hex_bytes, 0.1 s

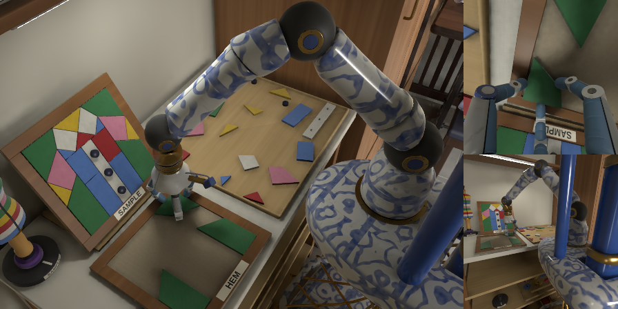R -142 816 605, -2 100 8, -71 4 -70, 52, tips 0 -33 146, 30 18 146, -29 16 146. Base. Camera 845, -1 73 68, 100 1 0

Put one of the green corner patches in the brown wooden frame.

800800800800800800BDB8007DC80F83C81680D7D082780E800800800
